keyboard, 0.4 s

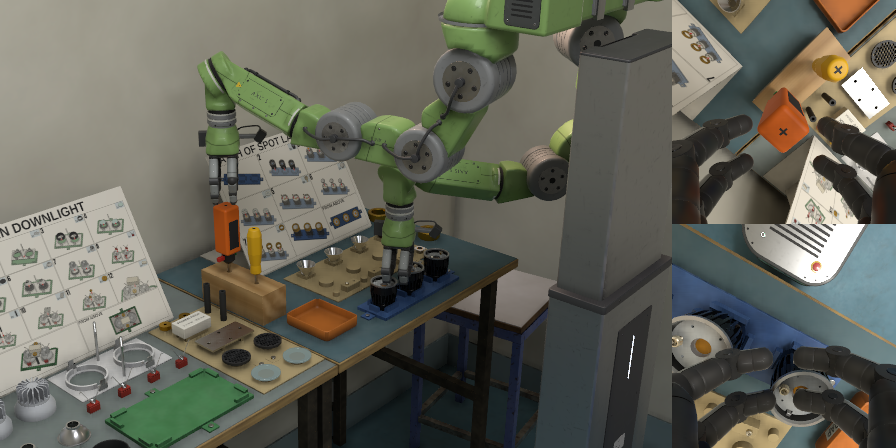R 136 928 1869, 0 100 0, -21 0 -98, 14, tips 18 -15 131, 18 15 131, -18 14 131, -18 -15 131. L -231 738 1898, 0 100 0, 6 0 -100, 52, tips 18 34 147, 18 -34 147, -18 -34 146, -18 34 147. Base. Camera 995, 0 39 92, 100 0 0

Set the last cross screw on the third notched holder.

R> a16 r11 w12 x1
